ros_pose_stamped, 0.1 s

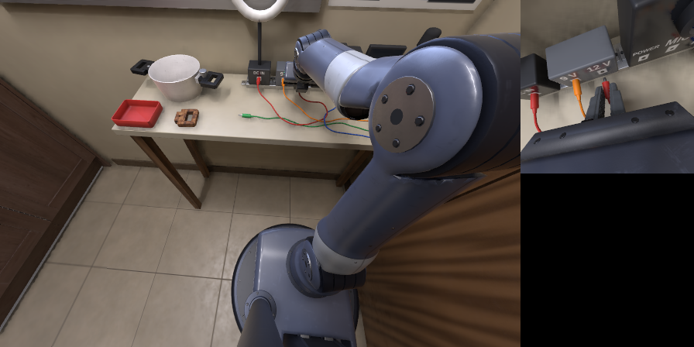R 592 75 852, 65 -2 -76, -3 -100 0, 11. Base. Camera 8 159 1228, 51 4 -86, 8 -100 0
pose: {position: {x: 0.5921, y: 0.0747, z: 0.8517}, orientation: {x: 0.939, y: -0.015, z: 0.344, w: 0.004}}
gripper: {position: 0.0114}
base: {forward: 0.0000, left: 0.0000, turn_left: 0.000}

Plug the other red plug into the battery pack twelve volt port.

pose: {position: {x: 0.5945, y: 0.0744, z: 0.8522}, orientation: {x: 0.939, y: -0.016, z: 0.344, w: 0.004}}
gripper: {position: 0.0000}
